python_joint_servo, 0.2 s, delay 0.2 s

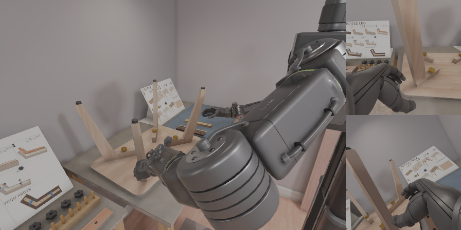R joints -10 47 -14 85 2 26 115, 488 -310 170, 48 86 -21, 88 -45 15, 49, tips 13 8 105, 18 70 105, 4 70 105, -10 71 102, -23 73 92. L joints 48 68 -86 107 23 -24 110, 491 244 153, 11 -59 -80, -94 -32 10, 50, tips 13 -8 105, 17 -70 106, 3 -71 105, -11 -71 103, -23 -73 92. Torso joints 852. Base. Camera 142 670 605, 47 -79 -39, -86 -51 -1
right.servo_j([-0.175, 0.812, -0.252, 1.478, 0.032, 0.459, 2.005])
right.gripper.move(0.049)
right.move_thumb(0.013, 0.008, 0.105)
right.move_index(0.018, 0.070, 0.105)
right.move_middle(0.004, 0.070, 0.105)
right.move_ring(-0.010, 0.071, 0.102)
right.move_little(-0.023, 0.073, 0.092)
left.servo_j([0.842, 1.190, -1.496, 1.861, 0.395, -0.417, 1.913])
left.gripper.move(0.050)
left.move_thumb(0.013, -0.008, 0.105)
left.move_index(0.017, -0.070, 0.106)
left.move_middle(0.003, -0.071, 0.105)
left.move_ring(-0.011, -0.071, 0.103)
left.move_little(-0.023, -0.073, 0.092)
torso.move(0.852)
base.move(0.000, 0.000, 0.000)

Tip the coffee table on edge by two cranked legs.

right.servo_j([-0.106, 0.433, -0.194, 1.223, 0.048, 0.541, 1.927])
right.move_index(0.017, 0.070, 0.105)
left.servo_j([0.171, 0.942, -0.748, 1.615, -0.289, -0.045, 2.445])
left.move_thumb(0.013, -0.008, 0.104)
